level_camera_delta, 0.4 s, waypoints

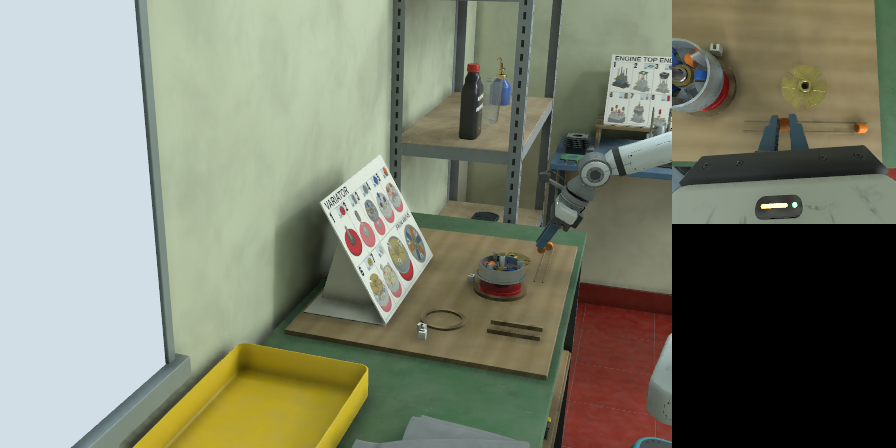R 511 711 1841, -44 88 17, 26 -5 96, 14. Base. Camera 799, 0 34 94, 100 0 0

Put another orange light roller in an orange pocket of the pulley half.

R426473415496467459496
